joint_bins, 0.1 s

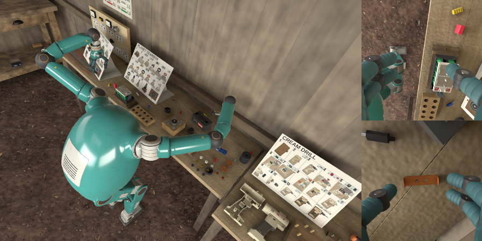R joints 106 65 -63 66 89 -96 -15, 641 -320 43, 2 1 -100, 76 64 2, 63, tips 0 -40 145, 12 39 147, -12 39 147. L joints 94 145 -47 117 -50 102 13, 262 467 235, -1 -1 -100, 100 6 -1, 61, tips 0 40 145, 12 -39 147, -12 -38 146. Torso joints 354. Base. Camera -310 -678 1075, 55 40 -73, 68 -73 11

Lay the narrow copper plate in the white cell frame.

126 128 128 128 127 130 128 127 128 128 128 128 128 128 128 128 128 128 128 128 128 128 128 128 123 128 128 128 128 128 128 128 128 128 128 128 128 128
